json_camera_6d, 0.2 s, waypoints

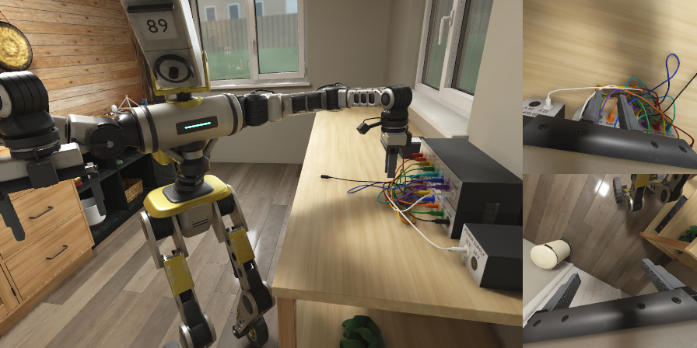R -340 77 512, 6 92 39, 83 -26 49, 110. L 371 -8 864, 8 93 37, 21 -38 90, 28. Base. Camera 507, -6 -92 -38
{"right": {"position": [-0.340, 0.077, 0.512], "rotation": [-0.556, -0.288, 0.780, 0.829, -0.264, 0.493], "gripper": 0.110}, "left": {"position": [0.371, -0.008, 0.864], "rotation": [-0.974, -0.006, 0.228, 0.213, -0.380, 0.900], "gripper": 0.028}, "base": [0.000, 0.000, 0.000]}

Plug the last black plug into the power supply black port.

{"right": {"position": [-0.340, 0.078, 0.512], "rotation": [-0.556, -0.287, 0.780, 0.829, -0.263, 0.494], "gripper": 0.110}, "left": {"position": [0.331, -0.043, 0.980], "rotation": [-0.969, -0.193, 0.154, 0.219, -0.381, 0.898], "gripper": 0.028}, "base": [0.000, 0.000, 0.000]}
